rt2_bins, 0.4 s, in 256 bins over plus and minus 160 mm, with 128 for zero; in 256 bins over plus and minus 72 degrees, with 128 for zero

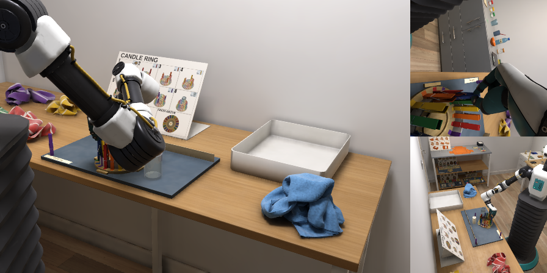R 410 -241 112, 45 22 -87, -29 95 9, 0, tips 15 39 124, 16 53 125, 7 45 63, -10 43 56, -22 42 51. Base. Camera -810 -501 586, 93 -4 -36, -3 -100 3

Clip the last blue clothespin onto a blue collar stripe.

0 128 128 119 128 128 128 255 128 128 128 128 128 128 128 128 128 128 128 128 128 128 128 128 128 128
